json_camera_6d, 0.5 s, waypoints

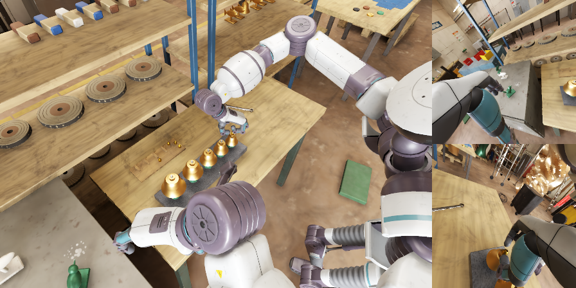R 75 -46 1183, -3 63 77, 99 -10 12, 12, tips 24 35 133, 26 81 135, 9 54 90. L -105 207 545, -3 63 78, 99 9 -4, 119, tips 21 14 152, 30 -130 154, 6 -130 154. Base. Camera 992, 3 -64 -77
{"right": {"position": [0.075, -0.046, 1.183], "rotation": [-0.152, -0.766, 0.624, 0.988, -0.100, 0.117], "gripper": 0.012, "thumb": [0.024, 0.035, 0.133], "index": [0.026, 0.081, 0.135], "middle": [0.009, 0.054, 0.090]}, "left": {"position": [-0.105, 0.207, 0.545], "rotation": [0.100, -0.771, 0.629, 0.995, 0.095, -0.043], "gripper": 0.119, "thumb": [0.021, 0.014, 0.152], "index": [0.030, -0.130, 0.154], "middle": [0.006, -0.130, 0.154]}, "base": [0.000, 0.000, 0.000]}

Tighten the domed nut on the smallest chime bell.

{"right": {"position": [0.076, -0.046, 1.184], "rotation": [-0.137, -0.769, 0.624, 0.990, -0.089, 0.108], "gripper": 0.005, "thumb": [0.024, 0.039, 0.133], "index": [0.026, 0.075, 0.135], "middle": [0.009, 0.054, 0.093]}, "left": {"position": [-0.105, 0.207, 0.545], "rotation": [0.100, -0.771, 0.629, 0.995, 0.095, -0.042], "gripper": 0.119, "thumb": [0.021, 0.014, 0.152], "index": [0.030, -0.130, 0.154], "middle": [0.006, -0.130, 0.154]}, "base": [0.000, 0.000, 0.000]}
